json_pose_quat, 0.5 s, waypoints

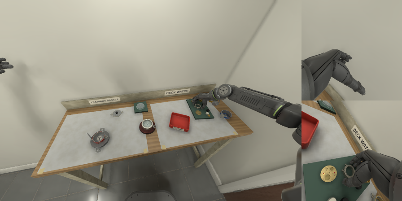R 590 -336 27, 0 0 -100, 79 61 0, 45, tips 12 11 104, 18 68 105, 3 68 105, -10 69 102, -22 68 93. L 500 501 367, 79 -58 -22, -58 -81 3, 81, tips 13 10 103, 18 -89 104, 3 -90 105, -11 -90 102, -24 -88 86. Base. Camera 135 -2 518, 72 -2 -69, -3 -100 0
{"right": {"position": [0.590, -0.336, 0.027], "rotation": [0.000, 0.440, 0.898, 0.000], "gripper": 0.045, "thumb": [0.012, 0.011, 0.104], "index": [0.018, 0.068, 0.105], "middle": [0.003, 0.068, 0.105], "ring": [-0.010, 0.069, 0.102], "little": [-0.022, 0.068, 0.093]}, "left": {"position": [0.500, 0.501, 0.367], "rotation": [0.204, 0.747, -0.230, 0.589], "gripper": 0.081, "thumb": [0.013, 0.010, 0.103], "index": [0.018, -0.089, 0.104], "middle": [0.003, -0.090, 0.105], "ring": [-0.011, -0.090, 0.102], "little": [-0.024, -0.088, 0.086]}, "base": [0.000, 0.000, 0.000]}

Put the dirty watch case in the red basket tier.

{"right": {"gripper": 0.019, "thumb": [0.013, 0.019, 0.104], "index": [0.018, 0.059, 0.105], "middle": [0.003, 0.060, 0.105], "ring": [-0.010, 0.059, 0.102], "little": [-0.023, 0.061, 0.092]}, "left": {"rotation": [0.204, 0.747, -0.230, 0.590]}}
